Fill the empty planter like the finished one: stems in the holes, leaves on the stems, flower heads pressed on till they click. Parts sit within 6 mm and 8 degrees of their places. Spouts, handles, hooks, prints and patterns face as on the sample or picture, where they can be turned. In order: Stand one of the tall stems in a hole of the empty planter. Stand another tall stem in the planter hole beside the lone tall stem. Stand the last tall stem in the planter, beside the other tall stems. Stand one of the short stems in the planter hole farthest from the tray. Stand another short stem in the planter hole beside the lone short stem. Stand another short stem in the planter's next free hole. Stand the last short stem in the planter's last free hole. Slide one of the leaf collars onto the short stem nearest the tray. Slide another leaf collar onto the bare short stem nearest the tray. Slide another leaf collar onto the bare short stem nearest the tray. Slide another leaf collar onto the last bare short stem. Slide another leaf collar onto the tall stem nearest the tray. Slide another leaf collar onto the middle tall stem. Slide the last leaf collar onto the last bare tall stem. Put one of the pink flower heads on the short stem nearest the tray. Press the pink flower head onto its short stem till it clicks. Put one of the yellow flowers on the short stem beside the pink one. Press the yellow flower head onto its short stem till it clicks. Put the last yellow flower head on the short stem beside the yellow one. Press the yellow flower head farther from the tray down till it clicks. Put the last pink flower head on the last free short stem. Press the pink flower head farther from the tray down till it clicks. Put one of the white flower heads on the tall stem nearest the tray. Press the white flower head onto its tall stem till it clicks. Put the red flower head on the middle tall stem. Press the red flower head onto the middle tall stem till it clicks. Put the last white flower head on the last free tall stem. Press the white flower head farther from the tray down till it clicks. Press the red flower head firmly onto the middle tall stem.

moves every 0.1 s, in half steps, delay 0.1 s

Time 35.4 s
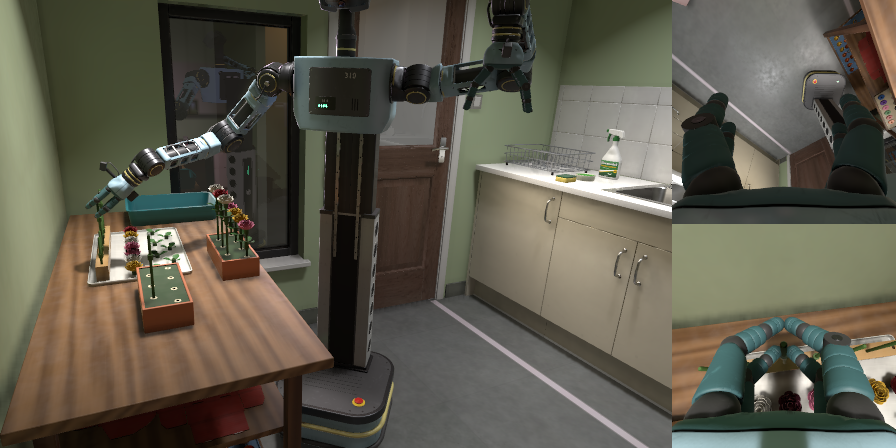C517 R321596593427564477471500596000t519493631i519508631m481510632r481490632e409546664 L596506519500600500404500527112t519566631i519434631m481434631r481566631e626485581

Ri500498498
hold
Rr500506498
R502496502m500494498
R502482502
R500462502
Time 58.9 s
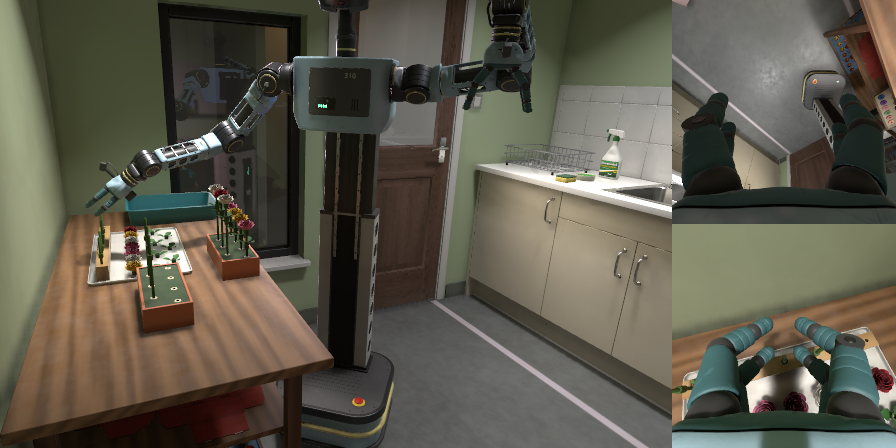C517 R314599608425564486483501599021t519481631i519519631m481519631r481481631e411546666 L596506519500600500404500527112t519566631i519434631m481434631r481566631e626485581

hold
hold
hold
hold
R502500502
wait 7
R502518502
R504536502502500500500
R504556500
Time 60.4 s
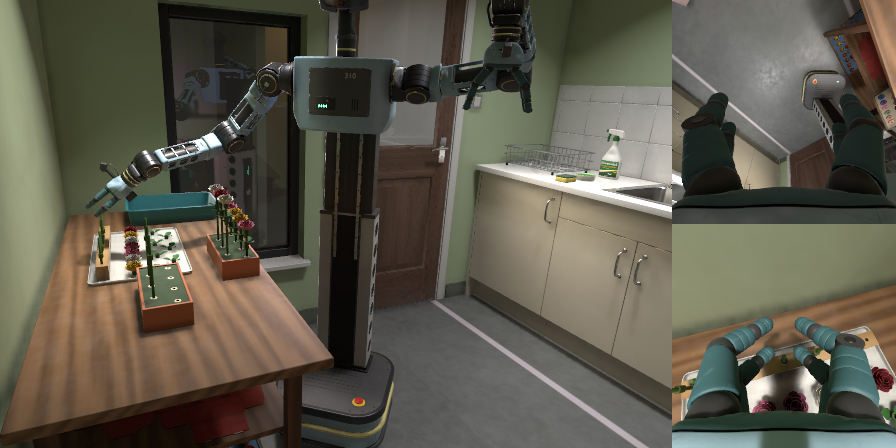C517 R314600608425564487483501599021t519481631i519519631m481519631r481481631e411547665 L596506519500600500404500527112t519566631i519434631m481434631r481566631e626485581

R502562500
R502560500
R502552502t500505500i500495500m500495500r500504500
R502534502
R502520502t500506500m500495500r500504500
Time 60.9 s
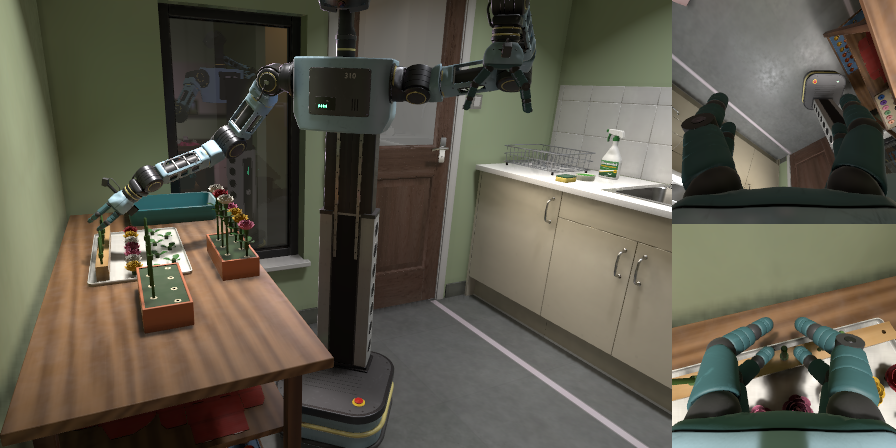C517 R315613608425564487483500599020t519482631i519518631m481518631r481481631e413550659 L596506519500600500404500527112t519566631i519434631m481434631r481566631e626485581

Rt500506500i500495500m500495500r500504500
Rt500506500i500495500m500495500r500504500
Rt500506500i500495500m500495500r500504500
Rt500506500i500495500m500495500r500504500
Ri500495500m500495500r500504500
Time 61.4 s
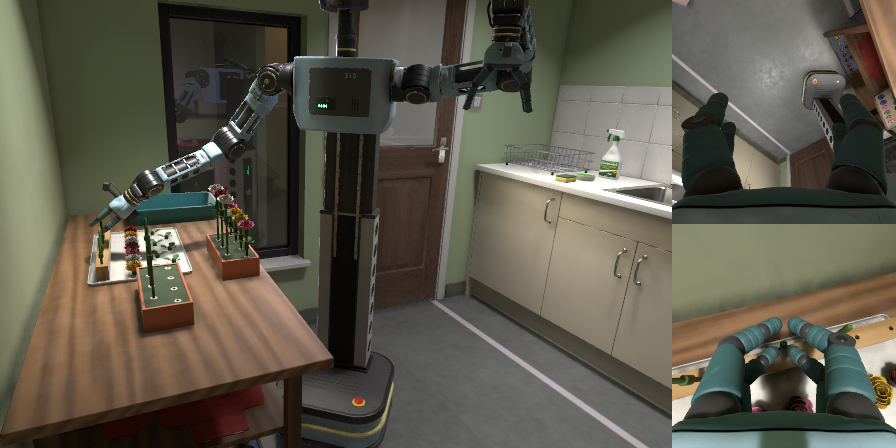C517 R315615608425564487483500599003t519492631i519511631m481511631r481487631e413551657 L596506519500600500404500527112t519566631i519434631m481434631r481566631e626485581

Ri500495500m500497500r500502500
Rt500502499i500498499m500497499r500502499
Rt500503498i500497498m500496498r500504498
hold
hold
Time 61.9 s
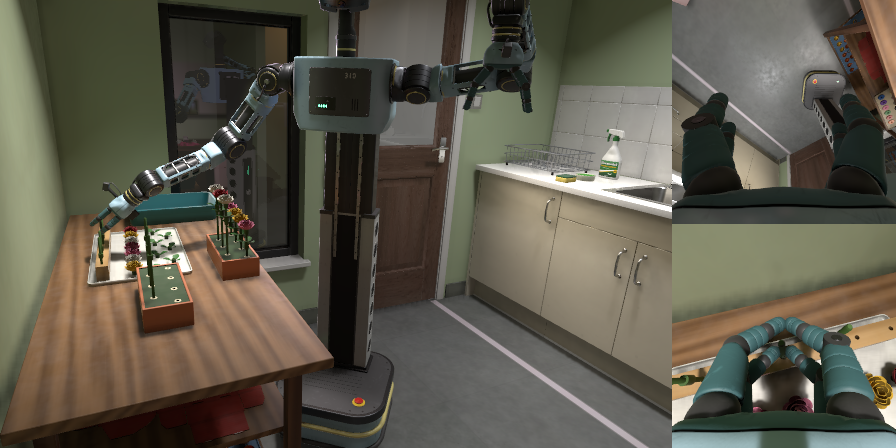C517 R315615608425564487483500599000t519495631i519508631m481508632r481488631e413551657 L596506519500600500404500527112t519566631i519434631m481434631r481566631e626485581

R500482502r500503499e494492512
R500462502e493488524
R500438502e491484534
R506426500e493484538
R524428489e503490536
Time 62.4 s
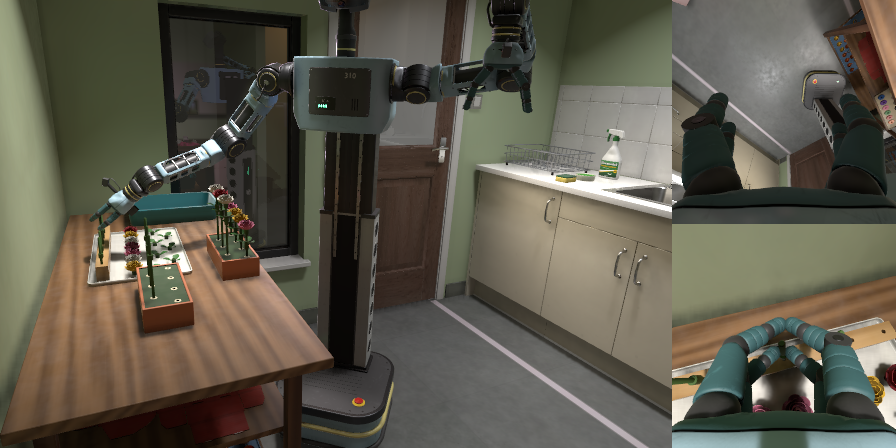C517 R315610608425564487483500599000t519495631i519508631m481508631r481489631e412549661 L596506519500600500404500527112t519566631i519434631m481434631r481566631e626485581

R549440475500498500500e513500530
R575452458500494500500e525508527
R594456447500490500500e531512525
R606458437500486500500e531514521
R608460433500484500500e528512515
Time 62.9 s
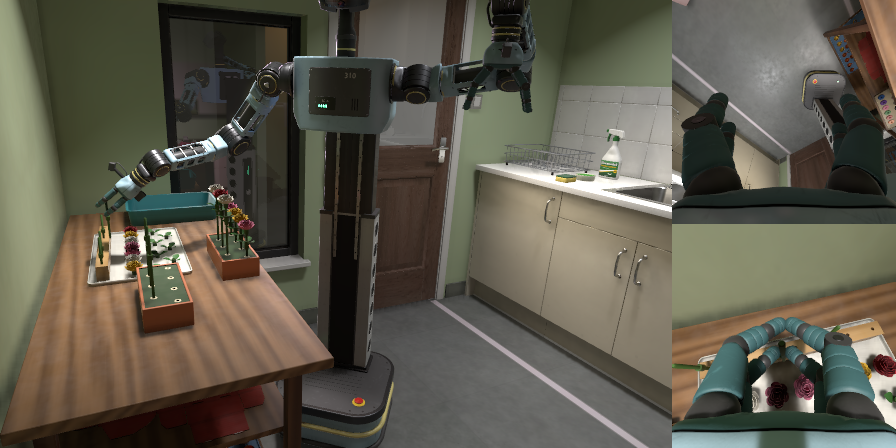C517 R326597602425564485480499598000t519495631i519508631m481508631r481489631e415549668 L596506519500600500404500527112t519566631i519434631m481434631r481566631e626485581

R606460429500480500500e522510509
R604462425498478500500e516510500
R602462421498476500500e510510494
R599464419500476500500e504510484
R597464415500474500500e499510474
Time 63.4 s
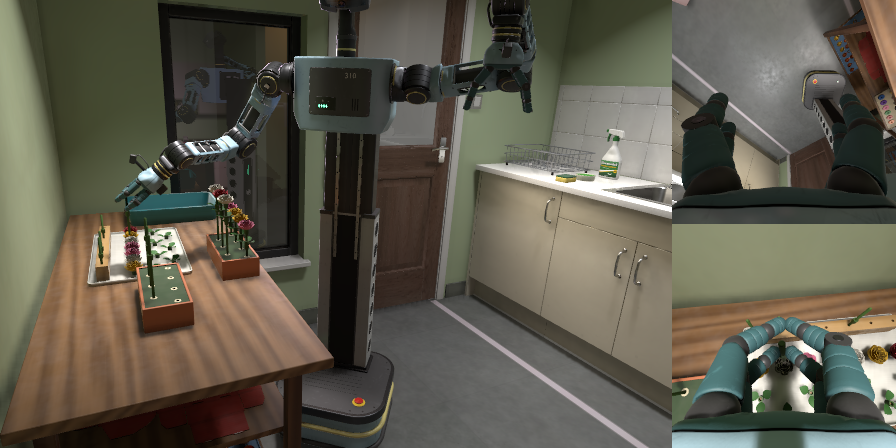C517 R349588586428564475466500594000t519495631i519508631m481508631r481489631e420551670 L596506519500600500404500527112t519566631i519434631m481434631r481566631e626485581

R593466411500472500500e497510466
R589470405498472498500e495512456
R585476401498472498500e494512446
R583482396498472498500e494514438
R579488394500472500500e496514432
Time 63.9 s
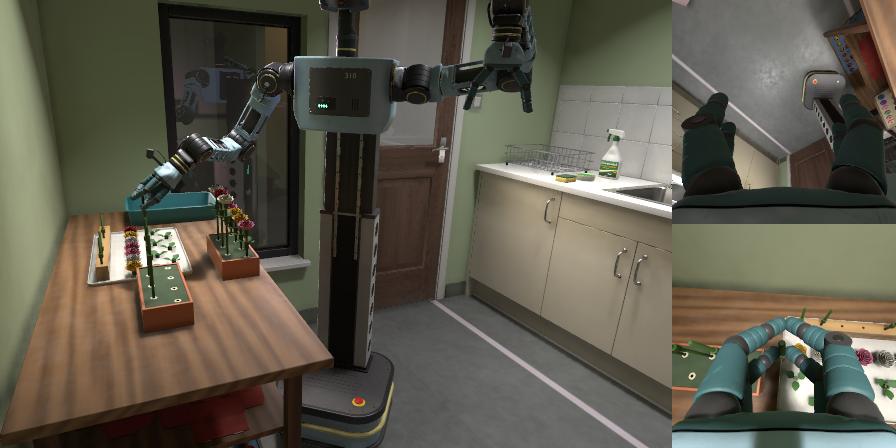C517 R369581566434564461449500586000t519495631i519508631m481508631r481489631e420554662 L596506519500600500404500527112t519566631i519434631m481434631r481566631e626485581

R577496392500472500500e502512426
R573502390498472500500e506510422
R571512388498472500500
R569518388498472500500
R569528388498474498500
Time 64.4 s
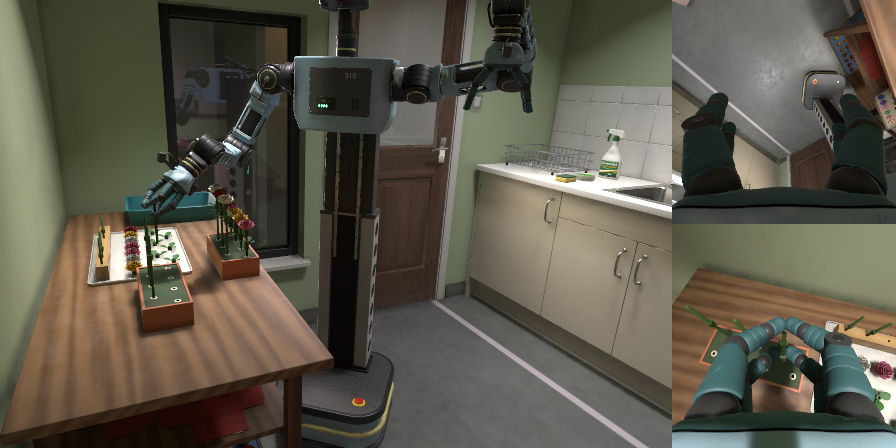C517 R386581542443564449433499574000t519495631i519508631m481508631r481489631e420556646 L596506519500600500404500527112t519566631i519434631m481434631r481566631e626485581

R569534390498476498500
R567542392498478500500e529498413
R565548396500480500500e531492413
R563554402498482500500e535488415
R557556412498486498500e538484419
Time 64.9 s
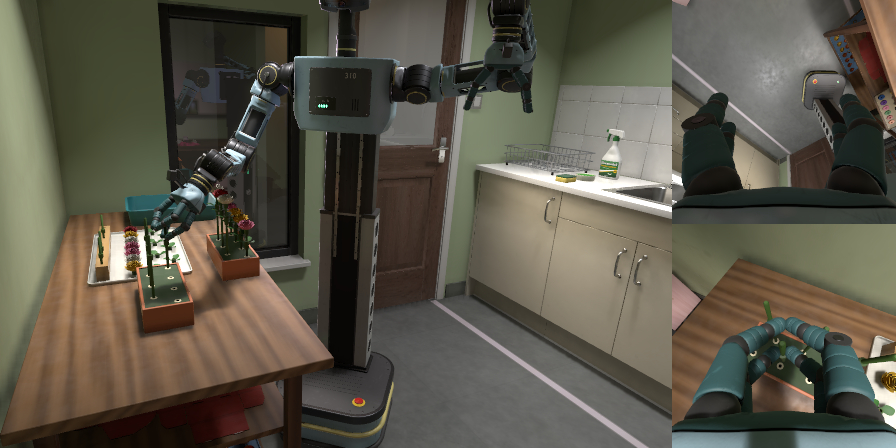C517 R401589518452564440422499562000t519495631i519508631m481508631r481489631e427557628 L596506519500600500404500527112t519566631i519434631m481434631r481566631e626485581

R546554431
R533546453500494500500
R519530477
hold
hold
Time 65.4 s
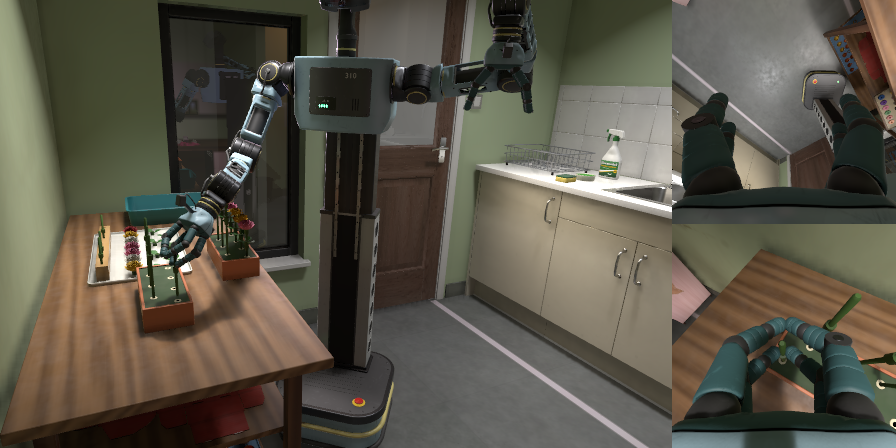C517 R410600504456564438418499557000t519495631i519508631m481508631r481489631e434554615 L596507519500600500404500527112t519566631i519434631m481434631r481566631e626485581

hold
hold
Rt500502499i500498499
hold
R498498502
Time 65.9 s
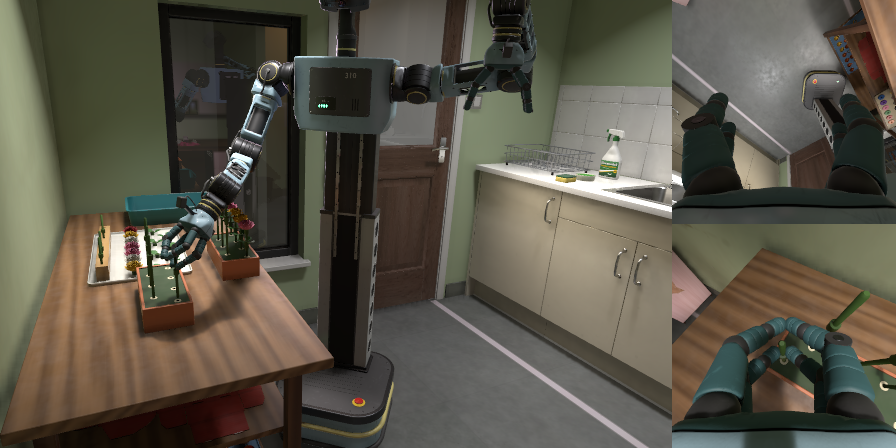C517 R411600504456564437418499557000t519495631i519509631m481508631r481489631e434554615 L596506519500600500404500527112t519566631i519434631m481434631r481566631e626485581

R496498502i500497499
hold
hold
hold
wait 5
R500506504
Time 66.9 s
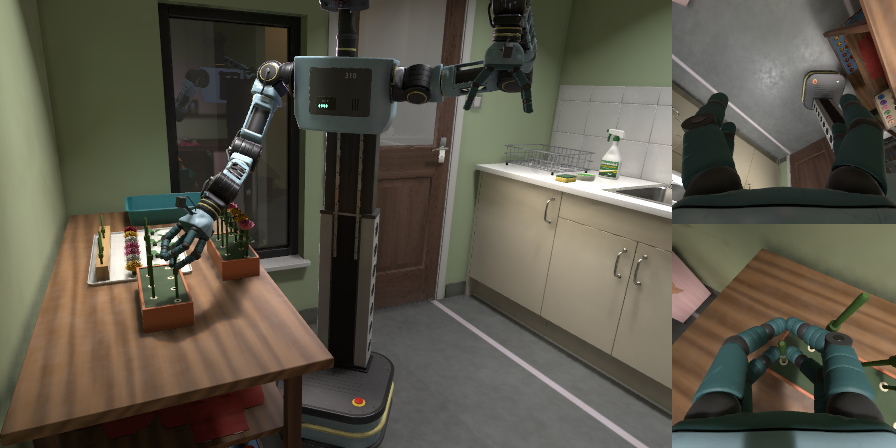C517 R410600504456564437418500557000t519495631i519509631m481508631r481489631e434554614 L596506519500600500404500527112t519566631i519434631m481434631r481566631e626485581

R500514504
R500520504
R500520502
R498524502
R498530504
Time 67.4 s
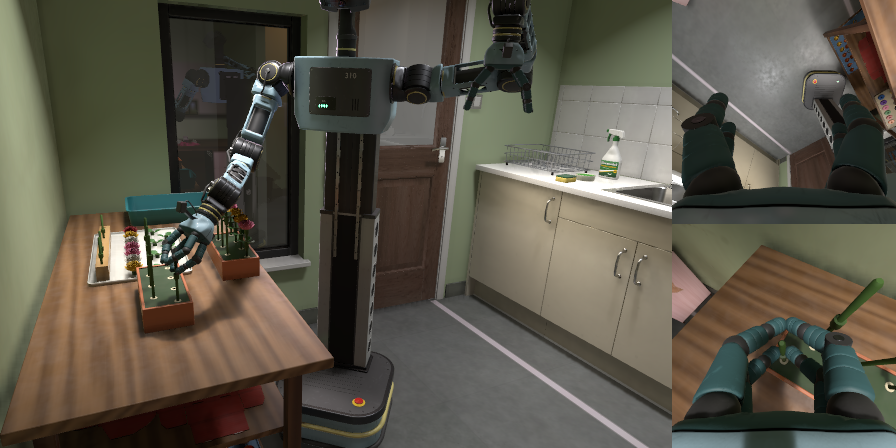C517 R411603504456564437418500557000t519495631i519509631m481508631r481489631e435554614 L596506519500600500404500527112t519566631i519434631m481434631r481566631e626485581

R498536504
R498540504
R498540504
R498536504
R498520504
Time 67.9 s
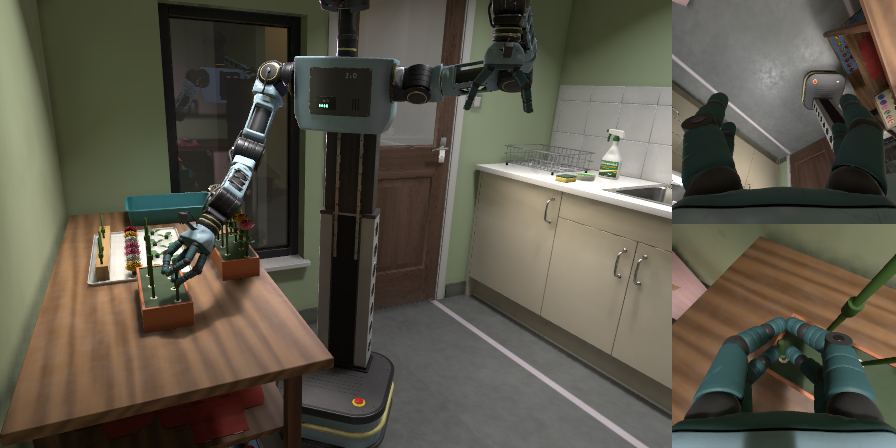C517 R410611504456564437418500557000t519495631i519509631m481508631r481488631e437553612 L596506519500600500404500527112t519566631i519434631m481434631r481566631e626485581

R498506504
R498496502
hold
hold
hold
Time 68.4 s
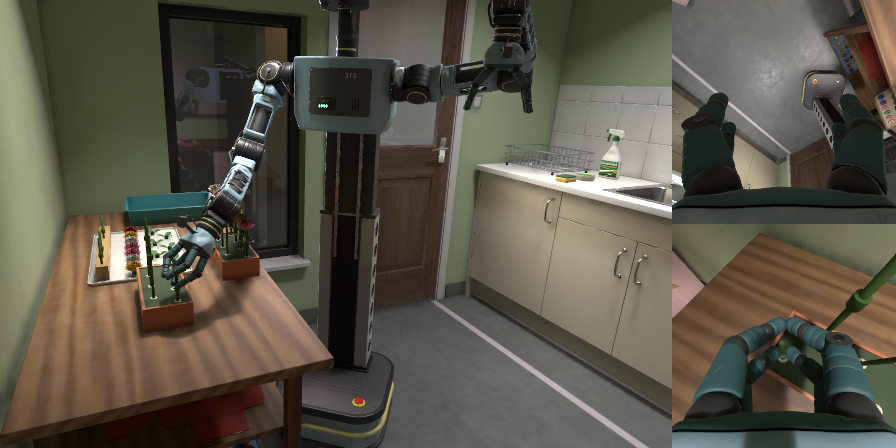C517 R410612504456564437418499557000t519495631i519509631m481508631r481488631e437553612 L596506519500600500404500527112t519566631i519434631m481434631r481566631e626485581

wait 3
R500496504
hold
hold
R498498504
hold
Rt500501500i500498499m500498499r500503499
Rt500494501i500503500m500503500r500499500
Rt500488500i500508500m500509500r500494500
Rt500487500i500510500m500510500r500493500
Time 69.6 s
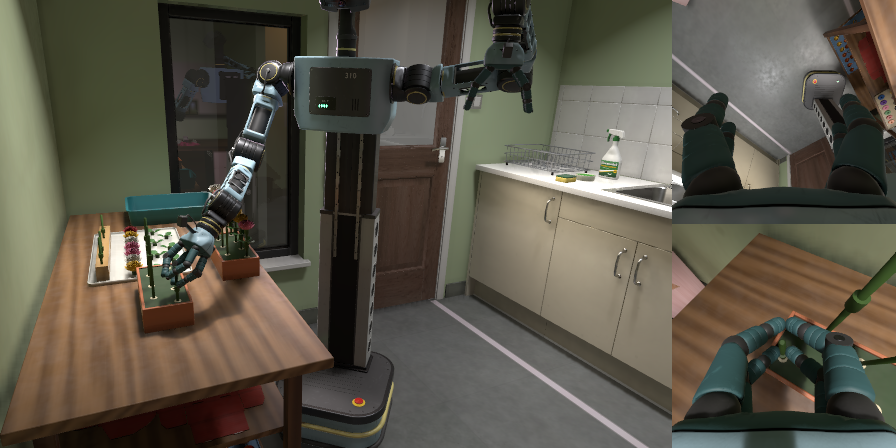C517 R410612504456564437418500557001t519493631i519510631m481510631r481488631e437553612 L596506519500600500404500527112t519566631i519434631m481434631r481566631e626485581

Rr500494500
hold
hold
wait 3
R500482502
R500462502
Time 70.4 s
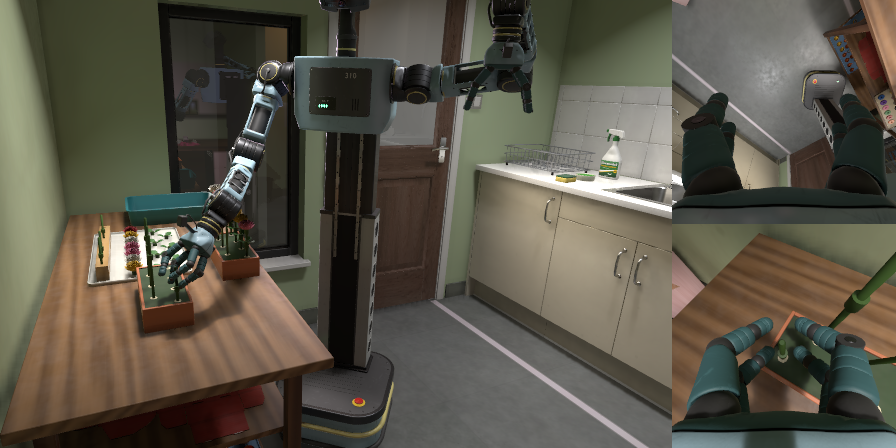C517 R410612504456564437418499557021t519481631i519519631m481519631r481481631e437553612 L596506519500600500404500527112t519566631i519434631m481434631r481566631e626485581

R498438502e482502513
R502426506e480504515
R515430520e485510526
R533444541500502498500e497518540
R546460569500506496500e504528562
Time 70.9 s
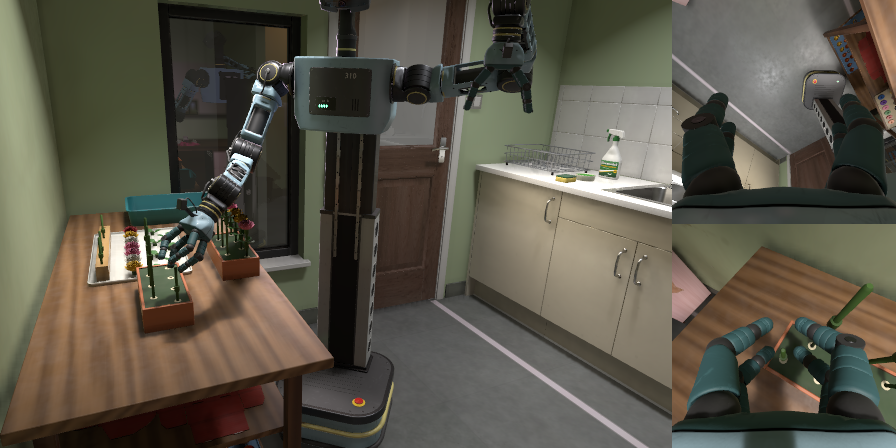C517 R411600505456564437418500557022t519481631i519519631m481519631r481481631e434555616 L596506519500600500404500527112t519566631i519434631m481434631r481566631e626485581

R547472597502510496500e508532578
R528482617504512494500e501530592
R502490626506514494500e493520598
R470496623506516492500e483510596
R444502616508518492500e475500589
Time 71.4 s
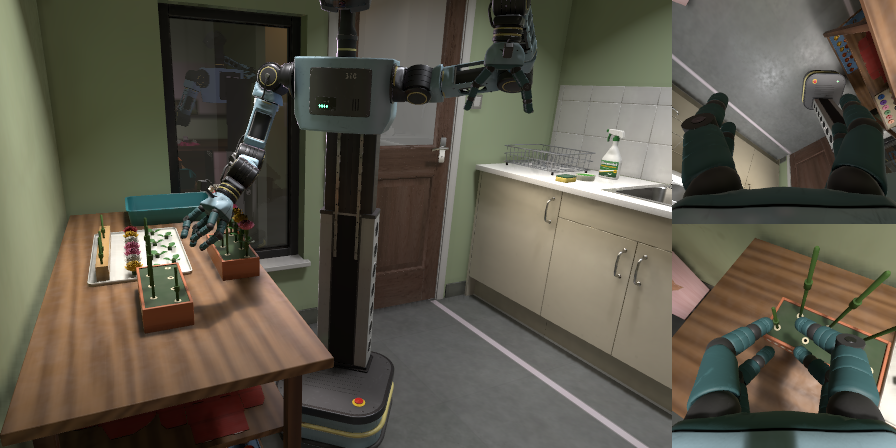C517 R419594525455567441421501562022t519481631i519519631m481519631r481481631e434561633 L596506519500600500404500527112t519566631i519434631m481434631r481566631e626485581

R423504606508518492500e470494577
R407504597508520490500e466488569
R397504587508520490500e464484557
R391504581508520490500e465480547
R386504573508520490500e463480535
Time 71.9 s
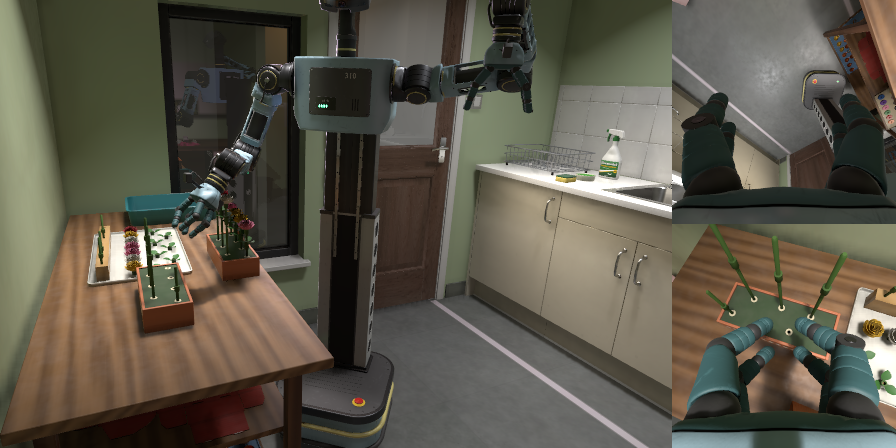C517 R405594545453573450429503570022t519481631i519519631m481519631r481481631e427559651 L596506519500600500404500527112t519566631i519434631m481434631r481566631e626485581

R384504566508522490500e463478527
R380504562508522490500
R380502558508520492500
R378502554508520492500
R378502552508520492500e460476495
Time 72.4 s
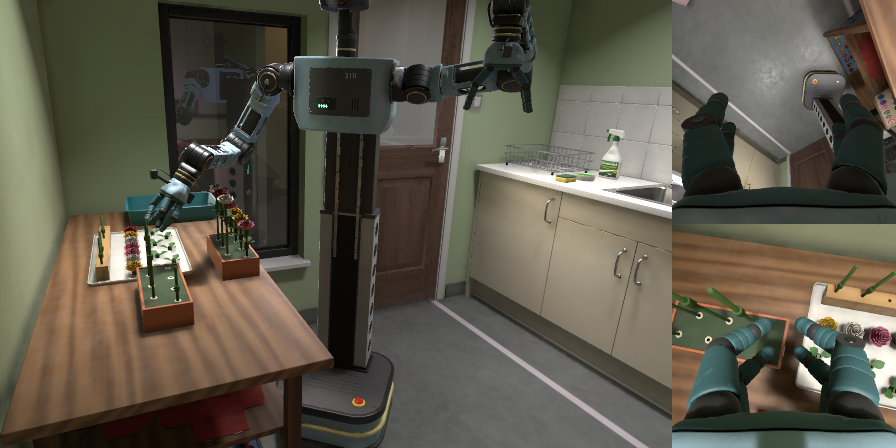C517 R377596561452580463442503581022t519481631i519519631m481519631r481481631e419555657 L596506519500600500404500527112t519566631i519434631m481434631r481566631e626485581

R376502548508518490500
R375502546508516492500
R375504544506516492500
R375504542506514494500
R379506538504512496500e459470463
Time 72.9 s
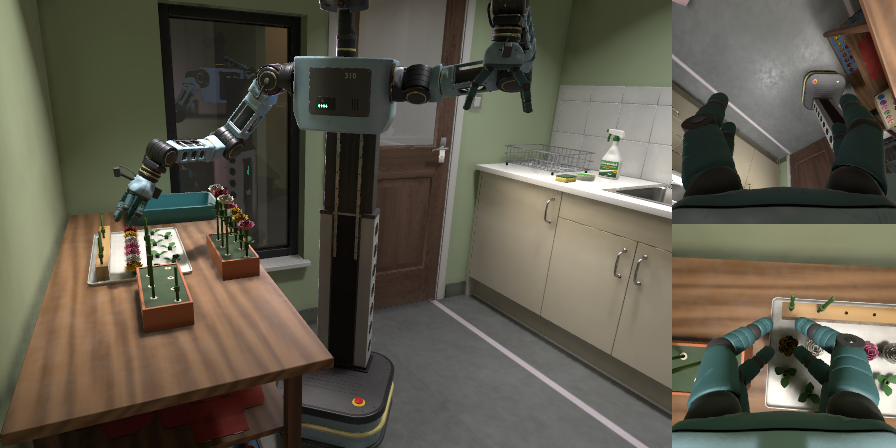C517 R350597571454585474453501588022t519481631i519519631m481519631r481481631e411549654 L596506519500600500404500527112t519566631i519434631m481434631r481566631e626485581

R387510533504510496500e461468461
R411514525e469474463
R437518518
R466512511
hold
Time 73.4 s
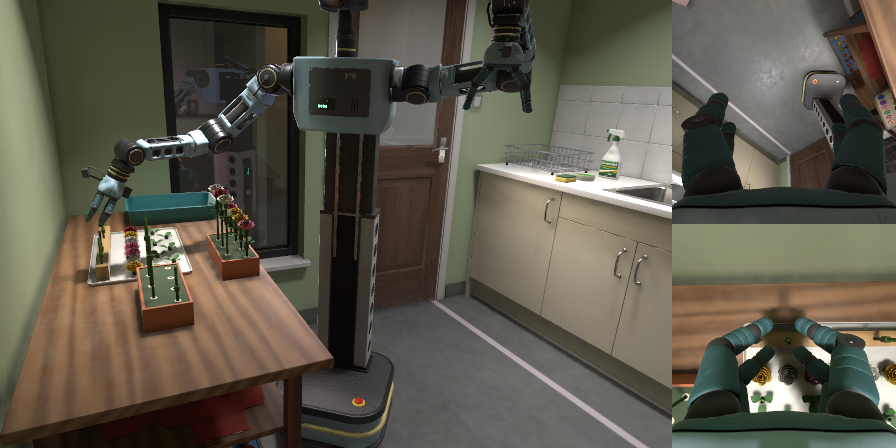C517 R328599578455587479459501591022t519481631i519519631m481519631r481481631e403544646 L596506519500600500404500527112t519566631i519434631m481434631r481566631e626485581

hold
R502500502
R502500502
hold
hold
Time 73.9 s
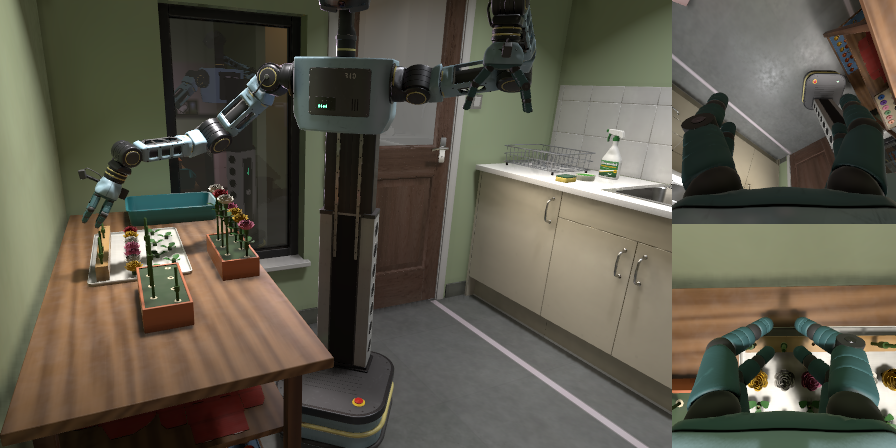C517 R326600578455587479459500591022t519481631i519519631m481519631r481481631e403543645 L596506519500600500404500527112t519566631i519434631m481434631r481566631e626485581

R502500502
R502500500
hold
R502500500
R502500502
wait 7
R500516502
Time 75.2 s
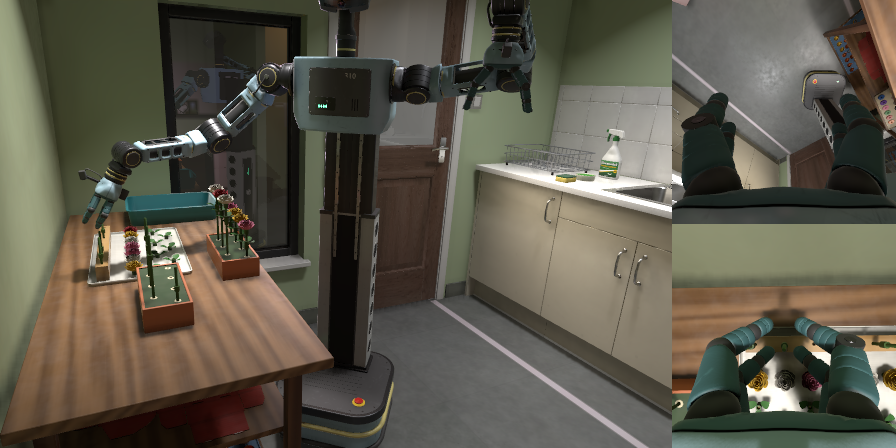C517 R326601578455587479459500591022t519481631i519519631m481519631r481481631e403543645 L596506519500600500404500527112t519566631i519434631m481434631r481566631e626485581

R500536502
R500556502
R500562502500500502500
R502558502
R502550502t500505500i500496500m500495500r500506500
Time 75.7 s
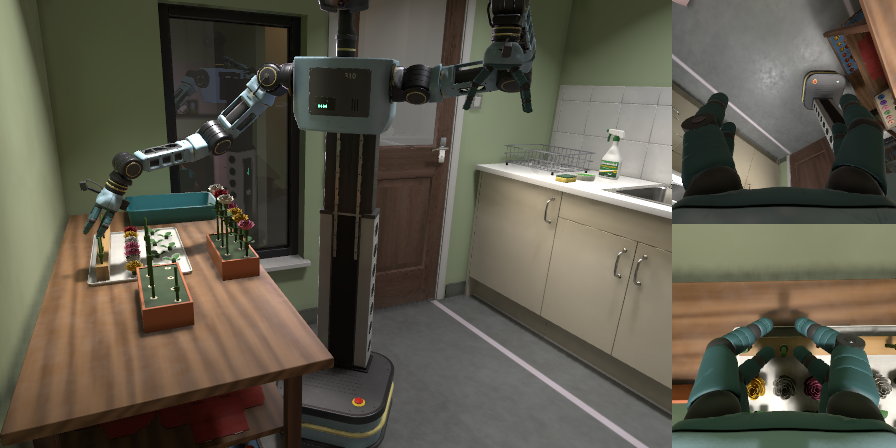C517 R326610578454587479459500591022t519481631i519519631m481519631r481481631e404545642 L596506519500600500404500527112t519566631i519434631m481434631r481566631e626485581

R502534502
R502518502t500505500i500496500m500495500
R502506502t500505500i500496500m500495500r500506500
Rt500505500i500496500m500495500r500506500
Rt500505500i500496500m500495500r500506500
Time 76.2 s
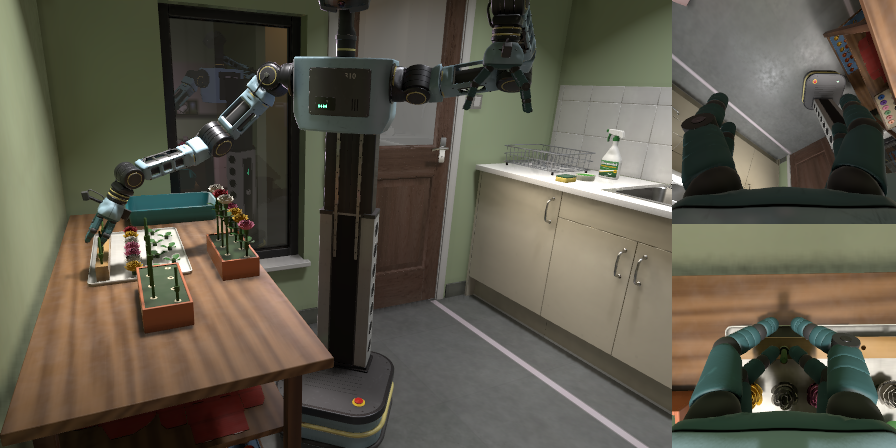C517 R326616578454586479459500591010t519488631i519514631m481513631r481488631e406545639 L596506519500600500404500527112t519566631i519434631m481434631r481566631e626485581

Rt500505500i500496500m500495500r500506500
Rt500505500i500496501m500499500r500501500
Rt500504500i500496500r500500499
Ri500495500
Ri500498499m500496498r500504498
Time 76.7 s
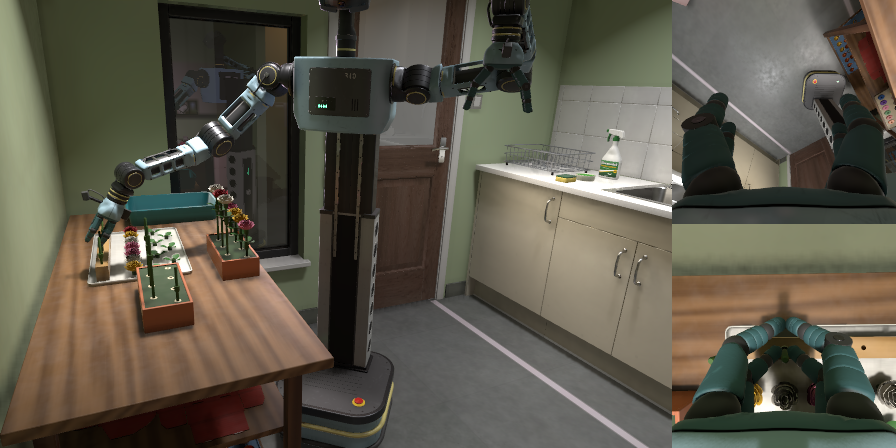C517 R326616578454586479459500591000t519495631i519509631m481511632r481490632e406545639 L596506519500600500404500527112t519566631i519434631m481434631r481566631e626485581

Rt500502499i500497498m500494498r500507498
hold
hold
R500482502t500502499i500497499
R500462502
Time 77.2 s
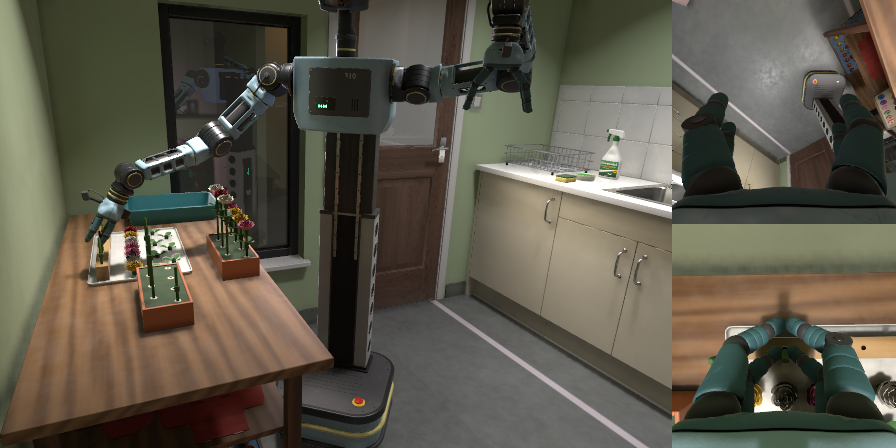C517 R326616578454586479459500591000t519495631i519509631m481511632r481491632e406545639 L596506519500600500404500527112t519566631i519434631m481434631r481566631e626485581

R500438502
R504426500
R522426493e493494530
R547438481e499500528
R577450468500496498500
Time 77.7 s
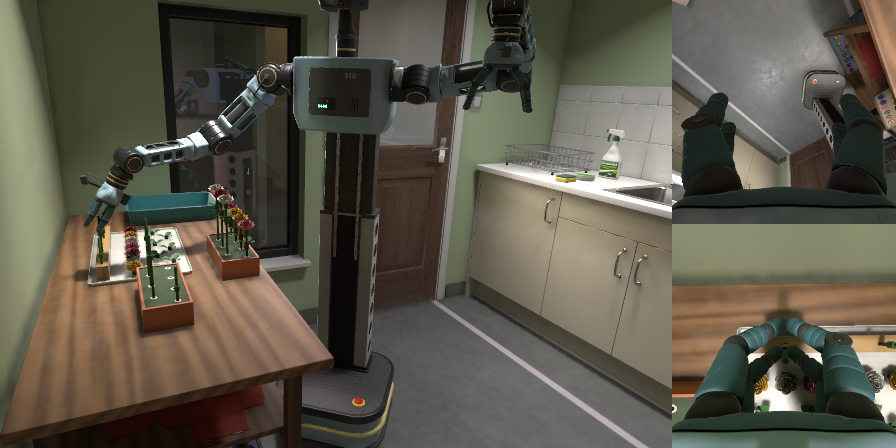C517 R328603577454586479459500591000t519495631i519509631m481511632r481491632e405545644 L596506519500600500404500527112t519566631i519434631m481434631r481566631e626485581

R597454457500494498500
R610456451500492498500
R614456447500492500500
R614456445500490500500e516514492
R612458443500488498500
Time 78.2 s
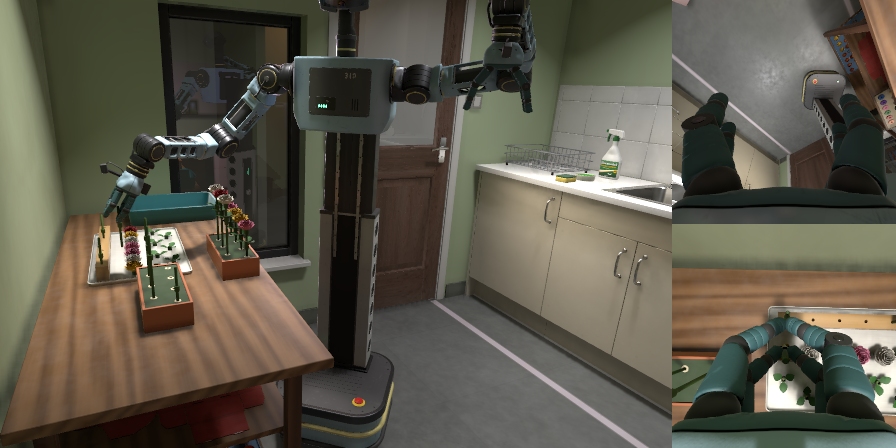C517 R349593567455586477455500589000t519495631i519509631m481511632r481491632e408548649 L596506519500600500404500527112t519566631i519434631m481434631r481566631e626485581

R610460439500488498500
R610460437500488498500
R610460433500486498500
R608462431500486498500e516508448
R604468427500486498500
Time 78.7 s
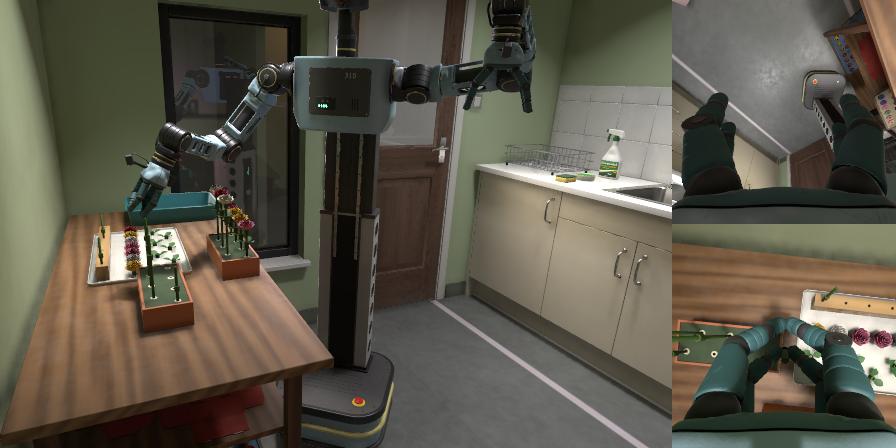C517 R373584554457586474447500585000t519495631i519509631m481511632r481491632e412551643 L596506519500600500404500527112t519566631i519434631m481434631r481566631e626485581

R600476423500488500500
R595490417500488500500
R589504411500488500500
R575530408498488498500
R559554410498490498500
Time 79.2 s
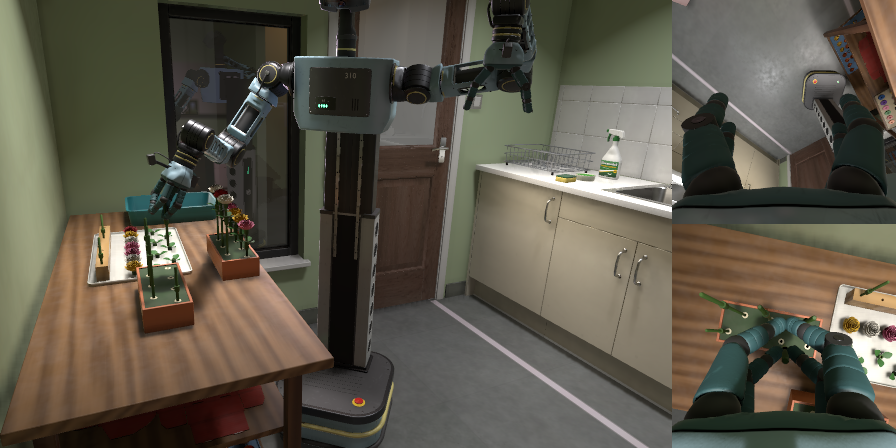C517 R394581536460587471440499580000t519495631i519509631m481511632r481491632e418552628 L596506519500600500404500527112t519566631i519434631m481434631r481566631e626485581

R538578421498492498500e532492439
R520588437498494500500
R507582458
R501566476498496500500
R498540492
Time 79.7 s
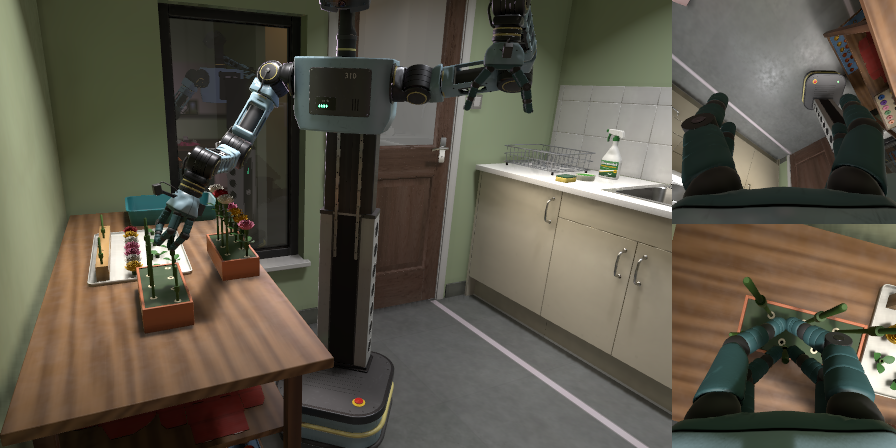C517 R401597520461587469436499577000t519495631i519509631m481511632r481491632e425551615 L596506519500600500404500527112t519566631i519434631m481434631r481566631e626485581

hold
hold
hold
hold
hold
hold
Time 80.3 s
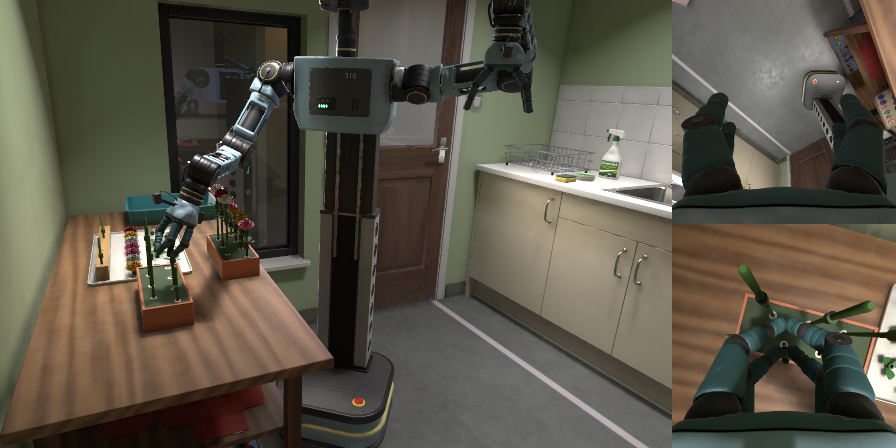C517 R401601520462587468435500576000t519495631i519509631m481511632r481491632e427551614 L596506519500600500404500527112t519566631i519434631m481434631r481566631e626485581

hold
R496500504
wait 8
R500502502
R500506500
R502510500
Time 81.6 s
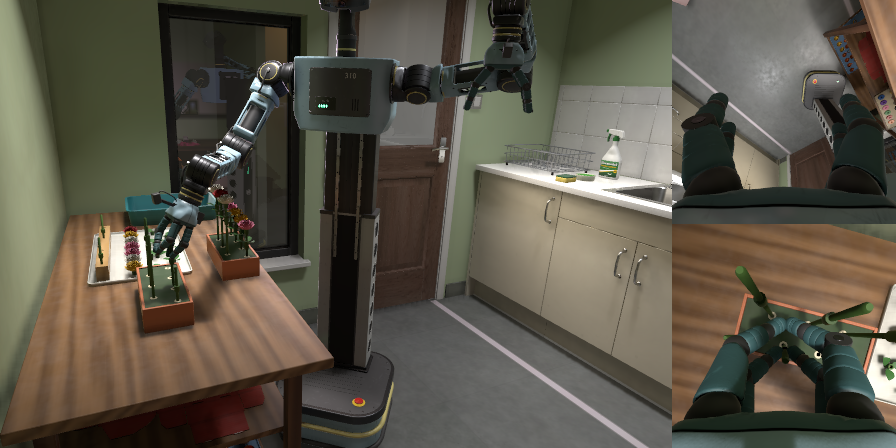C517 R401601520462587468435500576000t519495631i519509631m481511632r481491632e426551614 L596506519500600500404500527112t519566631i519434631m481434631r481566631e626485581

R500512500
R500516502
R500518502
R500524504
R500530504
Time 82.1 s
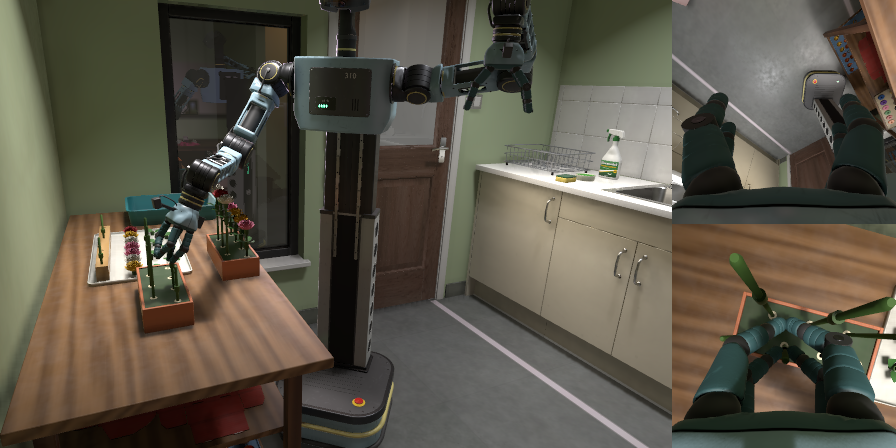C517 R401604519462587468435500576000t519495631i519509631m481511632r481491632e427551614 L596506519500600500404500527112t519566631i519434631m481434631r481566631e626485581

R500538504
R500538502
R500538502
R498534502
R498520504
